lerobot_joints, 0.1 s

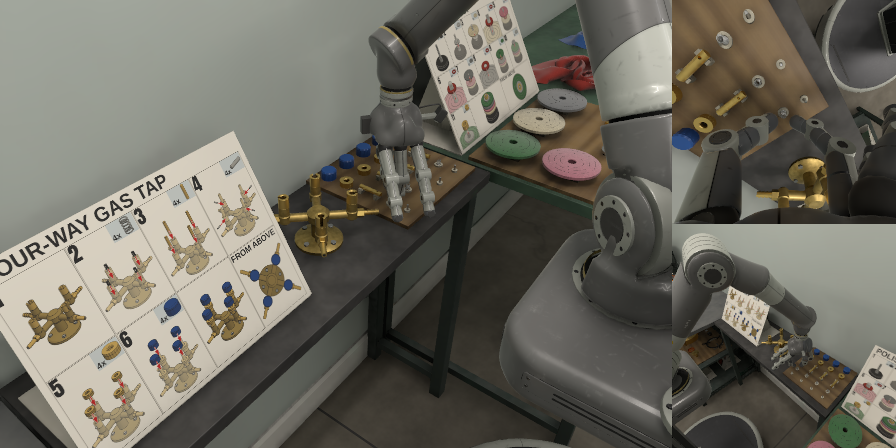R joints 39 35 21 106 -30 52 -164, 539 -188 56, -4 4 -100, -78 63 6, 15, tips 0 -20 176, 30 124 157, 0 18 178, -30 124 157. Torso joints 700. Base. Camera 8 666 727, 49 -62 -61, -79 -62 0
{"j1.pos": 39.1, "j2.pos": 35.3, "j3.pos": 21.3, "j4.pos": 106.4, "j5.pos": -29.5, "j6.pos": 51.9, "j7.pos": -164.2, "grip.pos": 10, "thumb_x.pos": 0.0, "thumb_y.pos": -20.3, "thumb_z.pos": 175.8, "index_x.pos": 30.3, "index_y.pos": 124.3, "index_z.pos": 156.6, "middle_x.pos": 0.0, "middle_y.pos": 17.8, "middle_z.pos": 177.9, "ring_x.pos": -30.3, "ring_y.pos": 124.3, "ring_z.pos": 157.0, "t1.pos": 700.2, "forward.pos": 0.0, "left.pos": 0.0, "turn_left.pos": 0.0}

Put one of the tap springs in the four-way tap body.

{"j1.pos": 39.0, "j2.pos": 35.6, "j3.pos": 21.2, "j4.pos": 106.6, "j5.pos": -29.6, "j6.pos": 51.3, "j7.pos": -163.8, "grip.pos": 10, "thumb_x.pos": 0.0, "thumb_y.pos": -21.0, "thumb_z.pos": 176.1, "index_x.pos": 30.3, "index_y.pos": 125.2, "index_z.pos": 156.3, "middle_x.pos": 0.0, "middle_y.pos": 18.2, "middle_z.pos": 178.1, "ring_x.pos": -30.3, "ring_y.pos": 125.2, "ring_z.pos": 157.3, "t1.pos": 700.2, "forward.pos": 0.0, "left.pos": 0.0, "turn_left.pos": 0.0}
